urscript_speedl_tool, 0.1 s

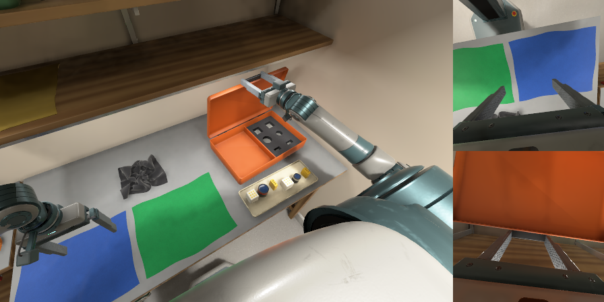R 111 424 703, -55 8 83, -83 0 -55, 90. L -418 614 139, 0 100 0, -88 0 -47, 128. Base. Head -28 52. Camera 1573, 0 79 61, 100 0 0

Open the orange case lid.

speedl(in_tool([-0.013, -0.002, 0.090, 0.00, 0.00, 0.00]), a=5) # right
rq_move(84) # right
speedl(in_tool([0.000, 0.000, 0.000, 0.00, 0.00, 0.00]), a=5) # left
rq_move(0) # left
set_base([0.000, 0.000, 0.00])
set_head([0.00, 0.00])
